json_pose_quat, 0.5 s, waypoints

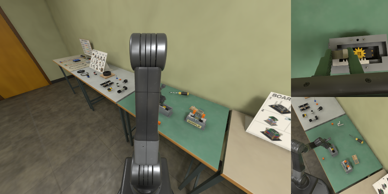R 542 -119 79, 41 -32 -86, -62 -78 -1, 28. Base. Camera -82 1 618, 79 1 -61, 1 -100 0
{"arm": {"position": [0.542, -0.119, 0.079], "rotation": [0.085, 0.910, -0.318, 0.254], "gripper": 0.028}, "base": [0.000, 0.000, 0.000]}

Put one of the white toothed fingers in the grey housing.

{"arm": {"position": [0.542, -0.117, 0.073], "rotation": [0.089, 0.909, -0.316, 0.256], "gripper": 0.039}}
